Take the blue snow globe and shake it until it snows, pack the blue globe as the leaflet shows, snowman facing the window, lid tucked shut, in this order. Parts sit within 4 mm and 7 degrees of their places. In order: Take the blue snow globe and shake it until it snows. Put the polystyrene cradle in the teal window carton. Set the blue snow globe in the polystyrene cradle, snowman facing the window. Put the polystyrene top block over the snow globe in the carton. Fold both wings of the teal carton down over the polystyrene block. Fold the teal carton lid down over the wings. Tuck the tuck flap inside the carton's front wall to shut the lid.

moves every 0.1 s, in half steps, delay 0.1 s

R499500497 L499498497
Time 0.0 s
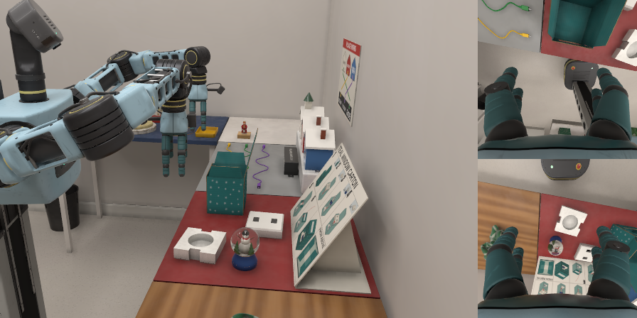C520 R463594488500600500492500600111t519434631i519566631m481566631r481434631e442551416 L468595589500600500508500400112t519566631i519434631m481434631r481566631e398552618

R502498501503500497500
R519498513508500488500
R548492531520500473500
R589478556534496450500 L496498499
R628454577548490428500e498500495
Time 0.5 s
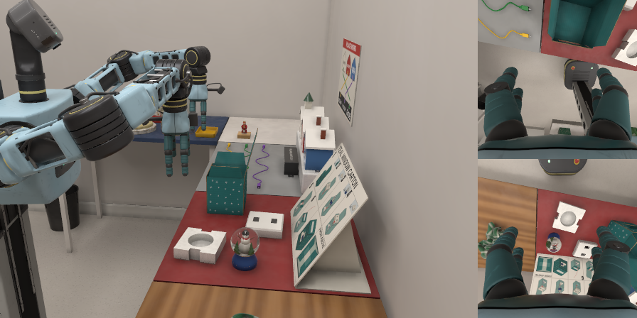C520 R468593491508600506492495600111t519434631i519566631m481566631r481434631e442552416 L468595589500600500508500400112t519566631i519434631m481434631r481566631e398552618

R656414595558482404500e496498492
R664366607563470382500e495498490
R648318610563456365500e496502488
R609280607556440354500e496504486
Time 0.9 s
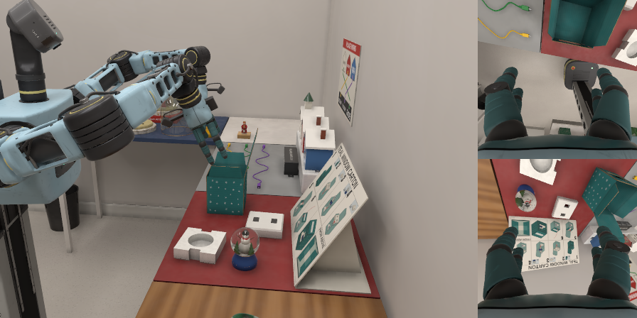C520 R494579507552577536473475593111t519434631i519566631m481566631r481434631e442551416 L468594589500600500508500400112t519566631i519434631m481434631r481566631e398552618

R553264598544430348500e495506484
R493280588529424347500e496506486
R447326575511422356500e498512487
R420388561494426369500e501516490
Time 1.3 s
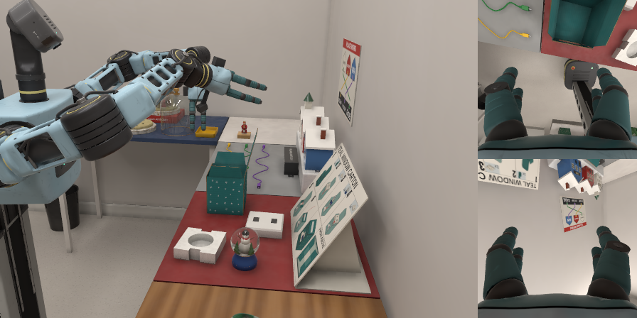C520 R504543524569513572428498569111t519434631i519566631m481566631r481434631e441551414 L468595589500600500508500400112t519566631i519434631m481434631r481566631e398553618

R419450546481438388500e505520491
R430494531476450409500
R449516520478464433500
R467518510486476459500
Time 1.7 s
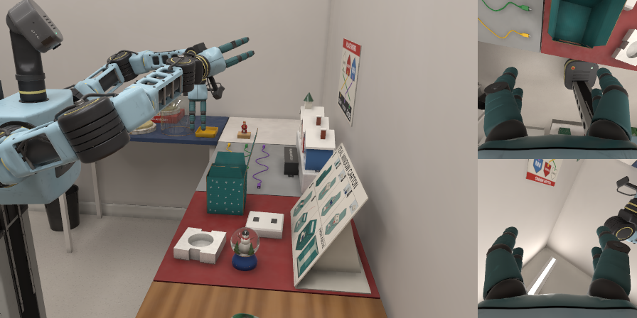C520 R492533533540488591423550541111t519434631i519566631m481566631r481434631e441552413 L468594589500600500508500400112t519566631i519434631m481434631r481566631e398552618

hold
hold
R494500498
hold
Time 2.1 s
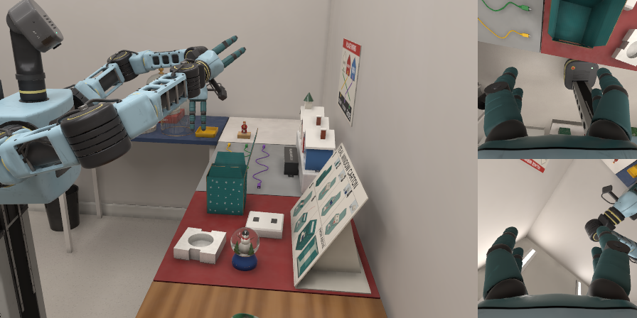C520 R489535534532487594427560533111t519434631i519566631m481566631r481434631e442554412 L468595589500600500508500400112t519566631i519434631m481434631r481566631e398552618

hold
hold
hold
R495498496
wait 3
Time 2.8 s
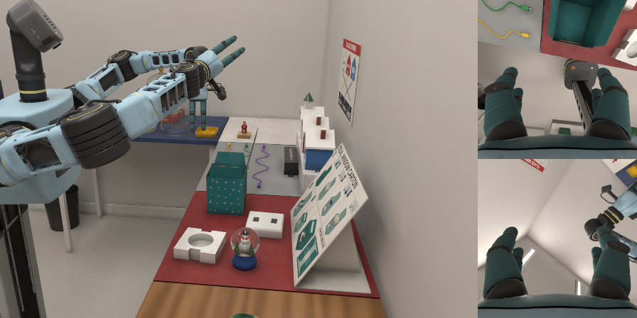C520 R488535534531487594427561533111t519434631i519566631m481566631r481434631e441554412 L468595589500600500508500400112t519566631i519434631m481434631r481566631e398552618

hold
R497498497499500497500
R487500500497494490500
R467504504491484476500
R442514508483470456500
R417536508471456435500e501504498
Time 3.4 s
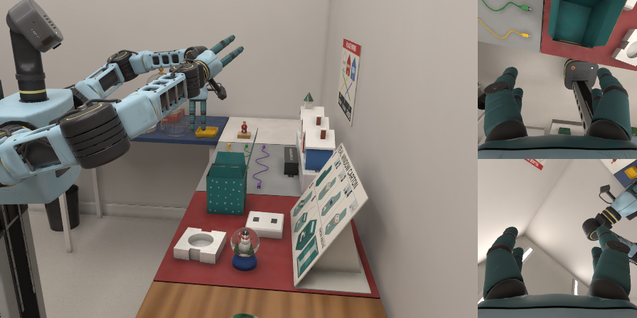C520 R486535534526488596431566528111t519434631i519566631m481566631r481434631e441554412 L468595589500600500508500400112t519566631i519434631m481434631r481566631e398552618

R398568501456442417500e501510496
R391612486442432404500e501510496
R402658458424424396500e501510496
R429696423407422394500e501510496
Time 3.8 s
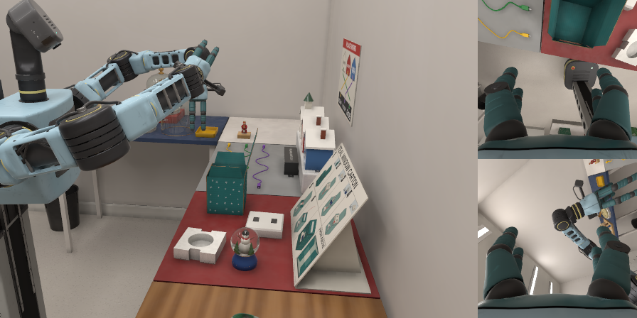C520 R470547535494507600465593491111t519434631i519566631m481566631r481434631e441555411 L468595589500600500508500400112t519566631i519434631m481434631r481566631e398552618

R467718379393424398500e503510499
R510716341382430407500e503510499
R546692309375442419500e504508501
R568652295377454433500e503504503
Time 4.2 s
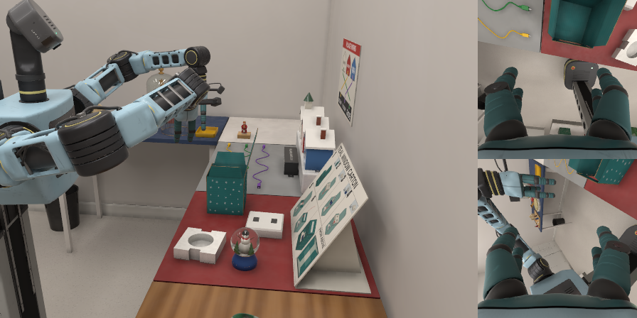C520 R464582516478566571529574440111t519434631i519566631m481566631r481434631e441557409 L468595589500600500508500400112t519566631i519434631m481434631r481566631e398553618

R575606299385468446500e503504503
R569564323400480459500e502502505
R552532359421490471500e504500508
R534512406447494482500e504498508
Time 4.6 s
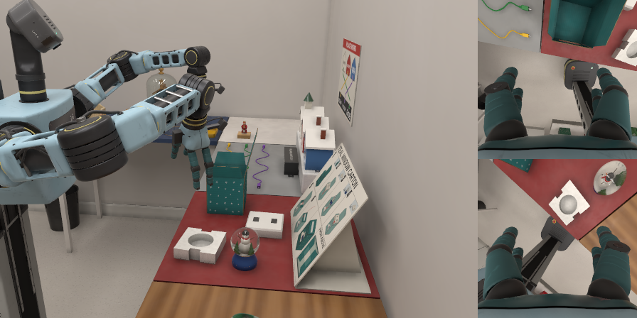C520 R475600484494598518556518419111t519434631i519566631m481566631r481434631e441558409 L468595589500600500508500400112t519566631i519434631m481434631r481566631e398553618

R517502449470498490500e504498508
R506500477
hold
hold
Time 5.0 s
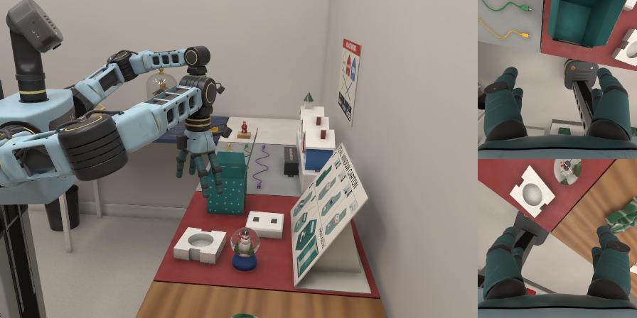C520 R479601475500600501558501418111t519434631i519566631m481566631r481434631e441558409 L468595589500600500508500400112t519566631i519434631m481434631r481566631e398552618

hold
R522520510t500506500i500494500m500494500r500506500
R547544522t500509501i500493501m500493501r500507501
R577568535t500511503i500483504m500483504r500517504
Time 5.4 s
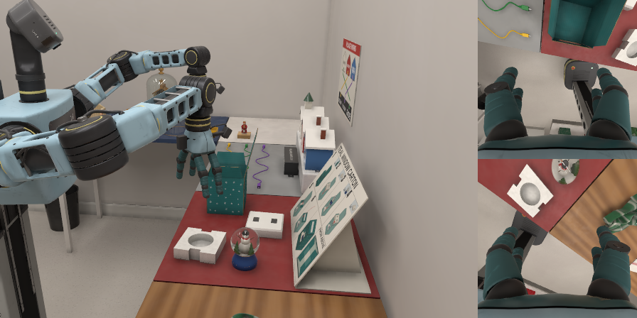C520 R480602476500600500558500418109t519437631i519563631m481563631r481437631e443559411 L468594589500600500508500400112t519566631i519434631m481434631r481566631e398552618

R593582542t500504500i500496500m500496500r500504500
R602590548499500497500r500501499
R602594548t500499498i500502498m500502498r500498498
R593592542t500502499i500500499m500500499r500501499
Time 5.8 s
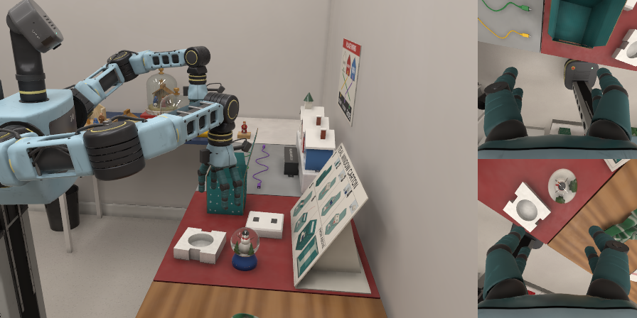C520 R495615483498600500558501418096t519444632i519556632m481556632r481444632e449565425 L468595589500600500508500400112t519566631i519434631m481434631r481566631e398552618

R579588535i500498499m500498499r500502499
R554578523t500508501i500488501m500488501r500512501
R530566512t500501500i500499500m500499500r500501500
R511544504i500501499m500501499
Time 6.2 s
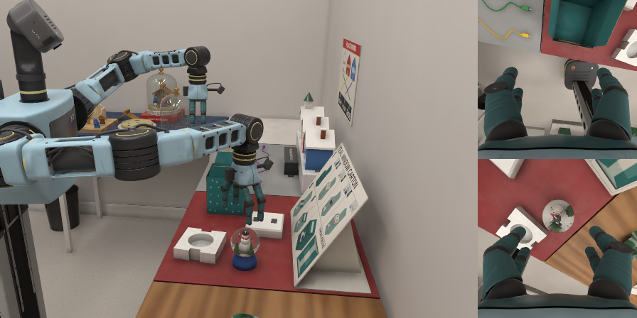C520 R508629488499600499558500418086t519449632i519551632m481551632r481449632e452572437 L468595589500600500508500400112t519566631i519434631m481434631r481566631e398553618

Rt500497499i500504499m500504499r500496499
hold
hold
R497500497
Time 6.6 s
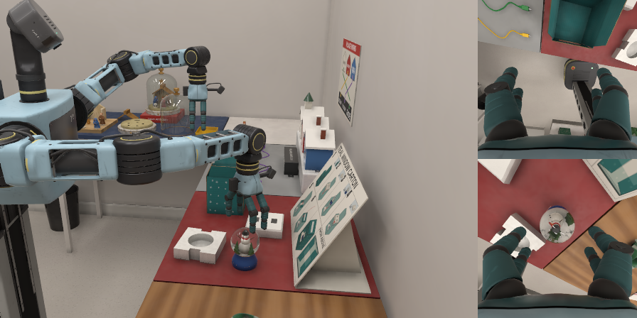C520 R509633489500600499558500418091t519446631i519554631m481554631r481446631e452573437 L468594589500600500508500400112t519566631i519434631m481434631r481566631e398553618

hold
hold
hold
R499522497500502500500
R499544497500504500500
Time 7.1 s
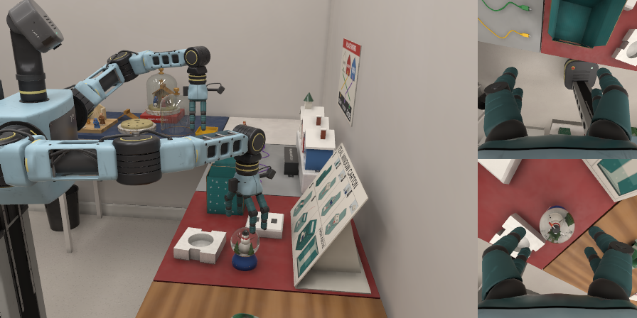C520 R509634489500600499558499418091t519446631i519554631m481554631r481446631e452574437 L468595589500600500508500400112t519566631i519434631m481434631r481566631e398553618

R499564497
R499570497
R496564499
R496554499
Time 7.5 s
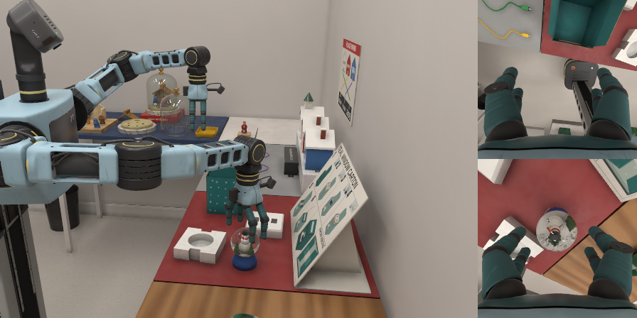C520 R509643489500600499556500417091t519446631i519554631m481554631r481446631e452579438 L468595589500600500508500400112t519566631i519434631m481434631r481566631e398553618

R497534497
R497518497
hold
hold
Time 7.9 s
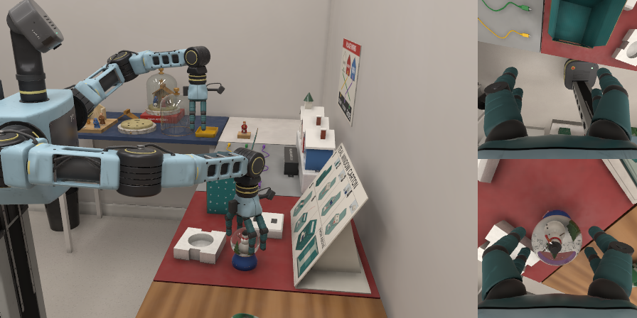C520 R509649489500600499556499417091t519446631i519554631m481554631r481446631e452581439 L468595589500600500508500400112t519566631i519434631m481434631r481566631e398553618

hold
Rt500507500i500495500m500495500r500506500
Rt500513500i500489500m500489500r500512500
Rt500513500i500488500m500488500r500512500
Rt500512500i500489500m500489500r500512500
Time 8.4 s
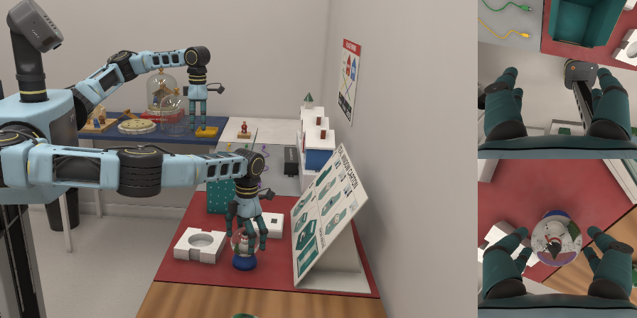C520 R509649489500600499556499417076t519455631i519547631m481547631r481453631e452581439 L468595589500600500508500400112t519566631i519434631m481434631r481566631e398553618

Rt500499500i500489500m500489500r500512500
Rt500504500i500494500m500494500r500506500
Rt500514499i500480498m500480498r500519498
Rt500524496i500468494m500468494r500532493
Rt500526495i500464492m500464492r500537491
hold
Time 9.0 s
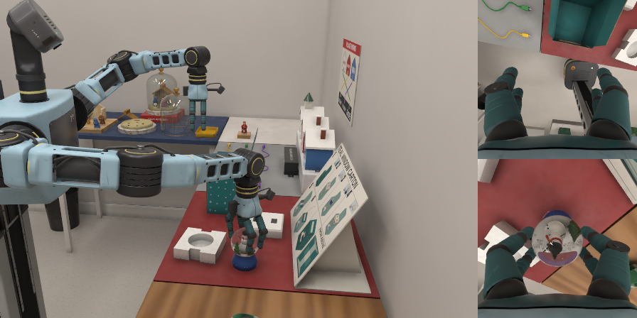C520 R509649489500600499556499417064t519460630i519541631m481541631r481460631e452581439 L468595589500600500508500400112t519566631i519434631m481434631r481566631e398552618

R499494497t499524496r500535492
R497470497
R494440492500498500500
R483410471501482498500
R466392444500462500500
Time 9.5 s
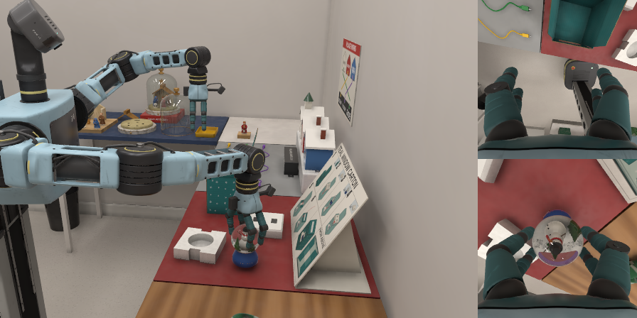C520 R508643488500600499558499418064t519460631i519541631m481541631r481460631e452578436 L468595589500600500508500400112t519566631i519434631m481434631r481566631e398553618

R453392414500442500500
R444398397499430502500
R440406386499424502500e459456380
R436408383499420502500e450460386
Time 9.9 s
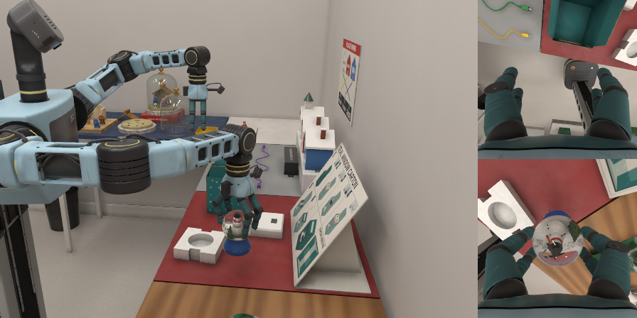C520 R501627473501600499582499443064t519460631i519541631m481541631r481460631e447570417 L468594589500600500508500400112t519566631i519434631m481434631r481566631e398553618

R436410383499420502500e442466391
R436412385499420502500e437474400
R440416391499426504500
R445424401499432504500
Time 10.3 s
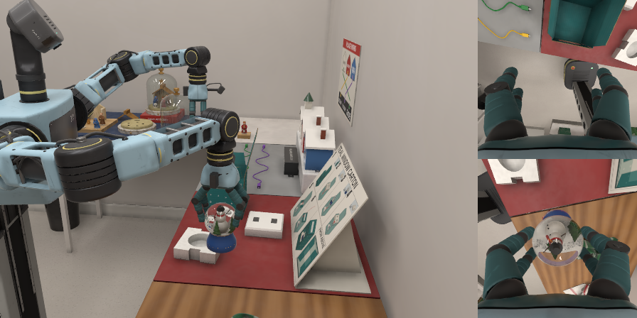C520 R492614457502600500598498478064t519460631i519541631m481541631r481460631e440565403 L468595589500600500508500400112t519566631i519434631m481434631r481566631e398553618

R456436419499444504500
R464450437499456502500 L498500499
R478466461499472502500
hold
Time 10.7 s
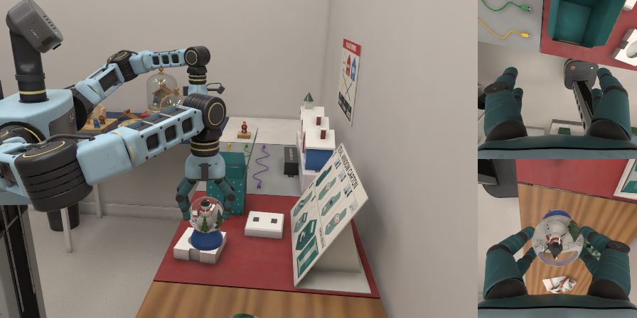C520 R485604444501600500599499510064t519460631i519541631m481541631r481460631e430564392 L468595588500600500508500400112t519566631i519434631m481434631r481566631e398553618

hold
hold
hold
R496496499
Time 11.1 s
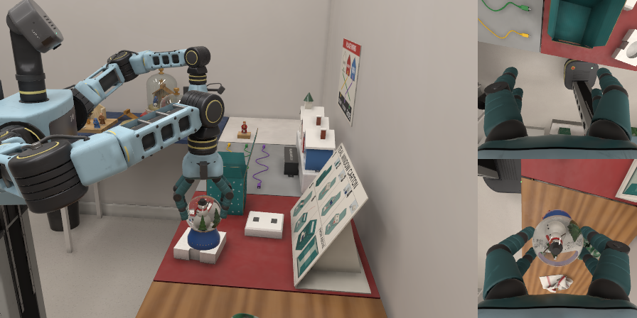C520 R484604443500600500599500513064t519460631i519541631m481541631r481460631e429564391 L468595589500600500508500400112t519566631i519434631m481434631r481566631e398553618

hold
R526486534518500483500 Lt500488500i500512500m500512500r500488500
R581470597554500453500
R625434653587500424500 Lt500489500i500511500m500511500r500489500
R647388677610498407500e506526500 Lt500489499i500510499m500510499r500490499
R637334667619498399500e501526496 Lt500489500i500511500m500511500r500489500
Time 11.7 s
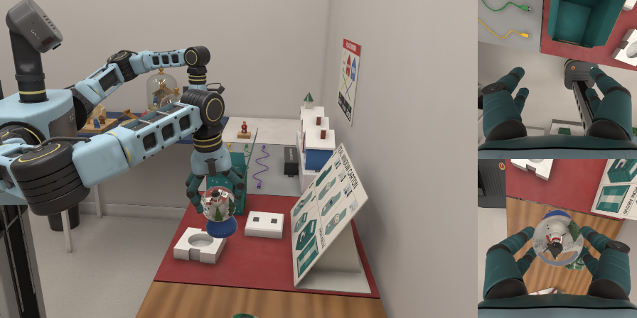C520 R498599459524593528596472509064t519460631i519541631m481541631r481460631e431566392 L468595588500600500508500400091t519553631i519446631m481446631r481554631e398552618

R615286641622498396500 Lt500489500i500511500m500511500r500489500
R580250599623500394500 Lt500488500i500512500m500512500r500488500
R546226558625500395500 Lt500488500i500511500m500511500r500489500
R511236517617500400500 Lt500488500i500511500m500511500r500489500
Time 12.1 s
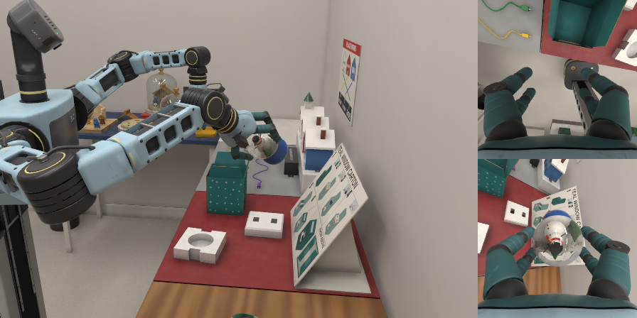C520 R518566483562533571566429475064t519460631i519541631m481541631r481460631e431571392 L468595589500600500508500400063t519538631i519459631m481459631r481541631e398553618

R479270487602498412500e513568513 Lt500488500i500512500m500512500r500488500e504500499
R459306465587498424500e526604534 Lt500488500i500512500m500512500r500488500e504500499
R444326447581498430500e533624558 Lt500488500i500512500m500512500r500488500
R422324408594500424500e532632572 Lt500495500i500513500m500513500r500487500
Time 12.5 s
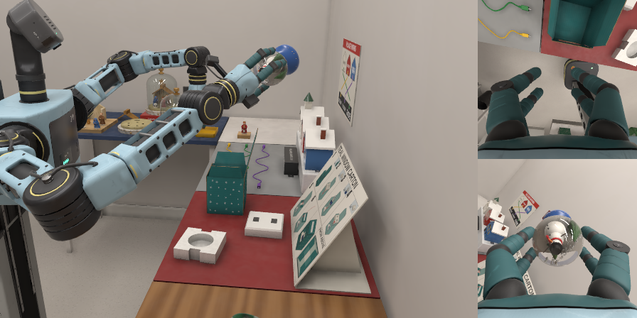C520 R517531483561469573536428440064t519460631i519541631m481541631r481460631e433578394 L468595589500600500508500400039t519525631i519470631m481470631r481530631e398553618

R409342357599502420500e515604554 Lt500494500i500506500m500506500r500494500
R432432284579502436500e454554467 Li500506500m500506500r500494500
R464504270e419508415 Lt500496499i500505498m500505498r500495498
R482460399 Lt500492497i500512496m500512496r500488496
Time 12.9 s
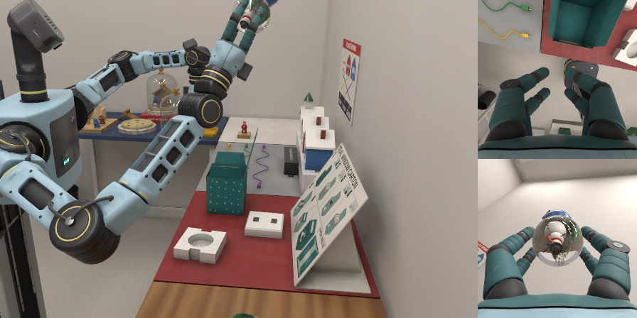C520 R505507459537417542510459410064t519460631i519541631m481541631r481460631e431595395 L468595589500600499508500400019t519516631i519481631m481481631r481519631e398553618

R481374569 Lt500501500i500502500m500502500r500498500
R473432727e614540687 Lt500502501i500499501m500499501
R469578789 Lr500504502
R480716658
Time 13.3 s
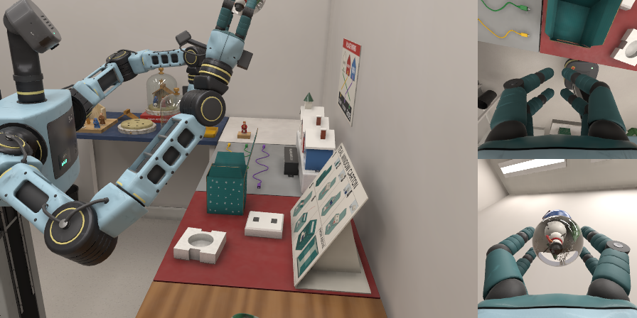C520 R503498466533414538508462408064t519460631i519541631m481541631r481460631e442599413 L468594588500600500508500400014t519516631i519486631m481486631r481514631e398553618

R493766458
R506650284
R513466209
R505300320
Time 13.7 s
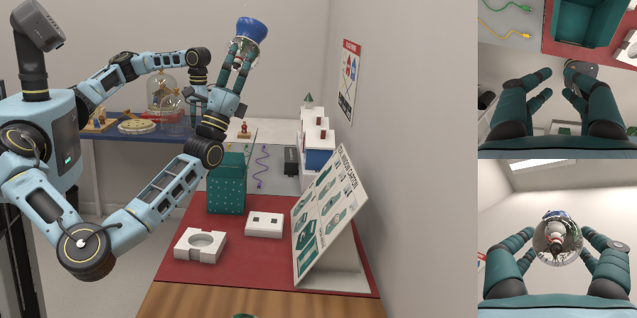C520 R503532463534414538508463408064t519460631i519541631m481541631r481460631e426605395 L468595588500600500508500400015t519516631i519485631m481485631r481516631e398552618

R491216508
R474302688e630478663
R466486786
R471662714
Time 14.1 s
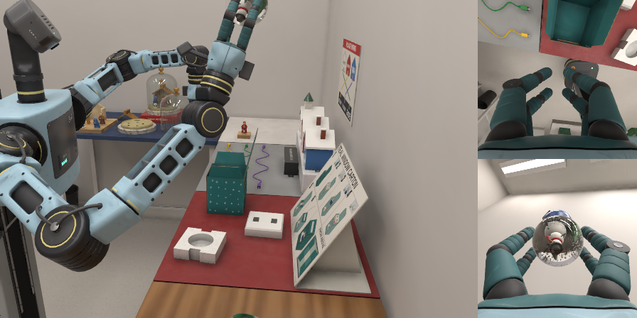C520 R503497463533413538508462408064t519460631i519541631m481541631r481460631e441596410 L468595589500600500508500400015t519516631i519485631m481485631r481516631e398553618

R487756525
R502710340
R513540228
R509360262
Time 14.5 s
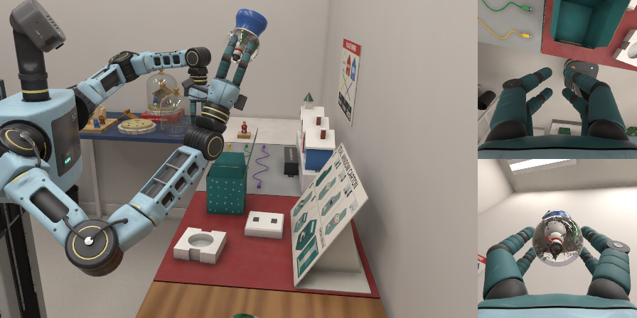C520 R503531468534414538508463408064t519460631i519541631m481541631r481460631e427607398 L468595589500600500508500400015t519516631i519485631m481485631r481516631e398552618

R495238433
R480244616e624434625
R469408753e617538696
R466594765e549610671 L501506504500506500500
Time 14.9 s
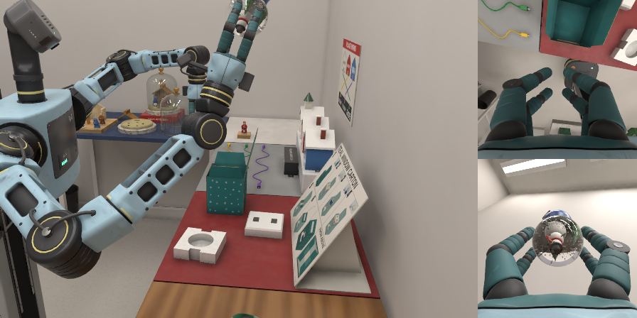C520 R504502452533413538508463408064t519460631i519541631m481541631r481460631e434594398 L468594587500600500508500400015t519516631i519485631m481485631r481516631e398553618

R481730605500500500500e456624525 L500514475500530500500
R496754412 L502524444500558500500
R509614262 L503536412501586498500
R513428219499496497500 L506546394501608498500
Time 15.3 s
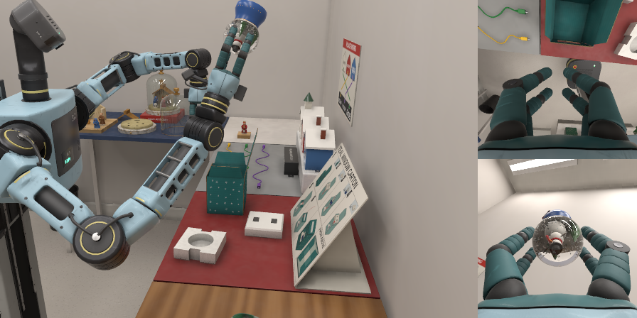C520 R503530473534414537507463407064t519460631i519541631m481541631r481460631e429610401 L469598585500600500490500401015t519516631i519484631m481485631r481516631e401553617

R502274357 L508554397500618500500e550498473
R486212542501500498500 L509560406498620499500e555498468
R471334710501500498500 L508562408497620501500e559500463
R464518790 L511564406496622501500e562506460
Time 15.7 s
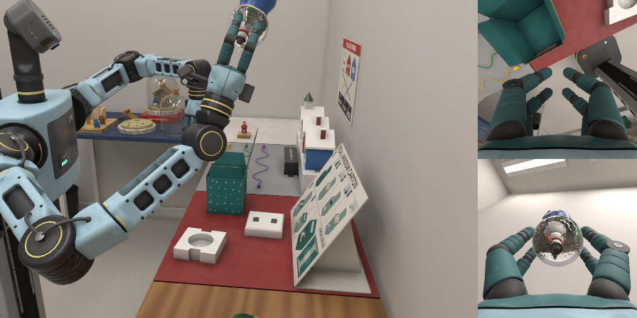C520 R504501453533413538508463407064t519460631i519541631m481541631r481460631e438594404 L470606567500600502432501426015t519516631i519484631m481485631r481516631e409552612

R472588674 L510564398497626501500e567510453
R491528478500500500500 L509560387498628499500e569514447
R525494401476500521500 L507558380499630497500e568518443
R567538453438498551500 L506556377499628497500e568522439
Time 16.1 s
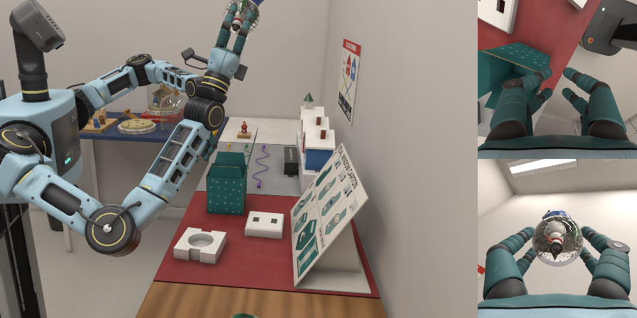C520 R503507477533414539508461408064t519460631i519541631m481541631r481460631e440602412 L472616553499600501401499487015t519516631i519484631m481484631r481516631e420554604

R583616541413500574500 L506556390498620499500e564526437
R582666583405502580500e459350404 L509554412497610501500e557526439
R569690570408506578500e461356430 L509552423496602501500e538518456
R542716533402506583500e464384450 L509550417496606499500e549532436
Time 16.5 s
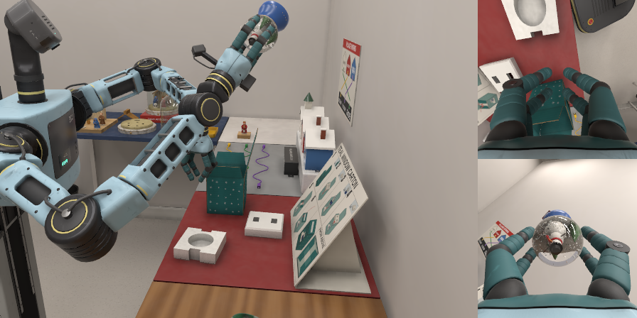C520 R513521480554448566526436428064t519460631i519541631m481541631r481460631e436587398 L473624536500600501410499544015t519516631i519484631m481484631r481516631e427556596

R512744496393504590500e475422475 L508554401499614497500e551538426
R471758461386502598500e486450487 L508558391501622498500e551542414
R438756428381500601500e494462498 L510560389501626498500
R404728391380500603500e496464501 L510560396498622499500
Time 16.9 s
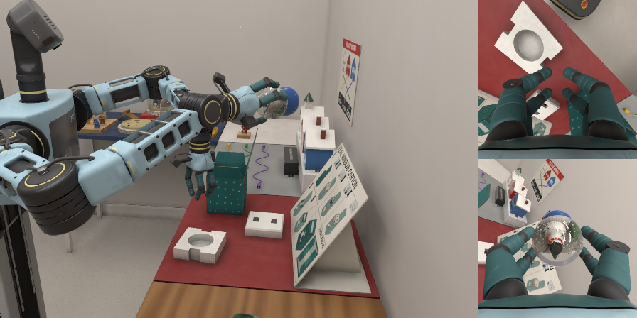C520 R518566482563529572565429473064t519460631i519541631m481541631r481460631e430571391 L475634519500600501460499592015t519516631i519484631m481484631r481516631e437563581

R375696358378500602500e499468504 L508560408498612499500
R348644326378502602500e500466506 L504564432498582499500
R338598314382502599500e503468510 L501564460499550497500
R373548353411502575500e505476510 L499548483
